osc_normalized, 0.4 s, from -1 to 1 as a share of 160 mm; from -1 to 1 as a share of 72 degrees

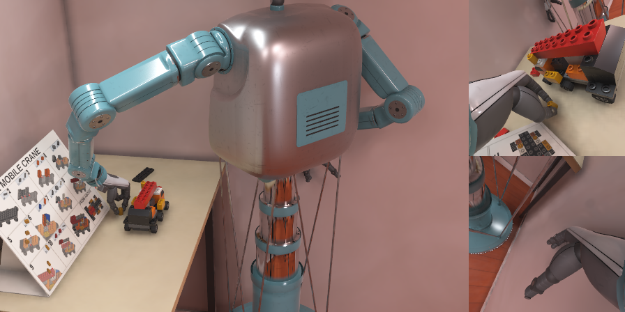R 93 -275 -12, -28 -30 -91, 87 33 -38, 96, tips 15 -12 123, 21 106 124, 4 106 125. L 275 404 19, 0 -1 -100, -25 97 -1, 3, tips 15 -33 124, 16 -58 126, 6 -44 69. Base. Camera -1194 1030 982, 72 -52 -45, -59 -81 -1

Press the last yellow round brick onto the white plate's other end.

[0.000, 0.000, 0.000, 0.000, 0.000, 0.000, -1.00, 0.000, 0.000, 0.000, 0.000, 0.000, 0.000, 0.000, 0.000, 0.000, -0.018, -0.040, 0.251, 0.001, 0.000, -0.098, 1.00, 0.000, 0.000, 0.000, 0.000, 0.000, 0.000, 0.000, -0.001, -0.011, 0.000, 0.000, 0.000]
